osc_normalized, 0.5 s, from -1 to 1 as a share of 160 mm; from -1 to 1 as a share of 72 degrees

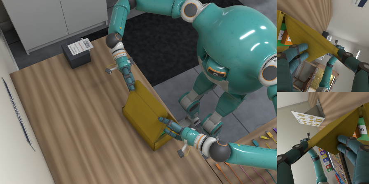R 539 -103 186, 24 91 -34, -32 -25 -91, 65, tips 0 -42 145, 12 40 147, -12 41 146. L 541 106 190, 21 -92 -33, 31 -25 92, 65, tips 0 42 146, 12 -41 146, -12 -41 147. Base. Camera 948 420 1199, -35 -42 -84, -79 62 2

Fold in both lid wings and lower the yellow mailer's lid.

[-0.273, 0.006, -0.200, -0.018, -0.333, 0.007, -0.03, 0.000, 0.000, 0.000, 0.000, 0.000, 0.000, 0.000, -0.003, 0.006, -0.271, 0.007, -0.198, 0.004, -0.331, 0.001, -0.04, 0.000, 0.000, 0.000, 0.000, 0.000, 0.000, 0.000, -0.002, -0.007, 0.000, 0.000, 0.000]
